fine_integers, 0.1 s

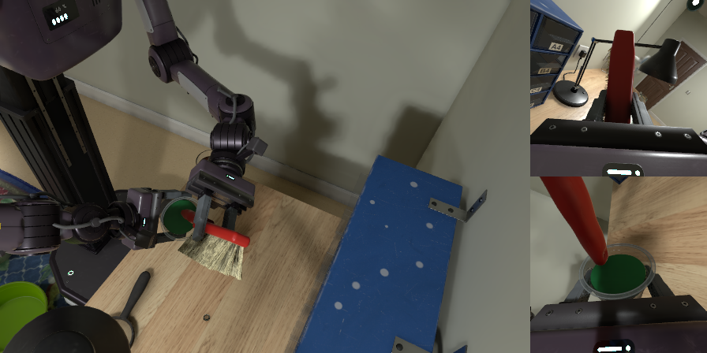R 404 -104 867, 39 74 -56, 18 -65 -74, 77. L 539 -195 1019, 35 -93 -6, -77 -32 56, 36. Camera 718 -450 1546, -23 60 -77, 90 44 7
40365,-10353,86746,-22125,-20,-5492,7662,53937,-19466,101876,16494,-5277,10154,3589

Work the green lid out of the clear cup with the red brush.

40346,-10348,86749,-22127,-21,-5494,7316,53510,-19200,101345,16484,-5278,10157,2597
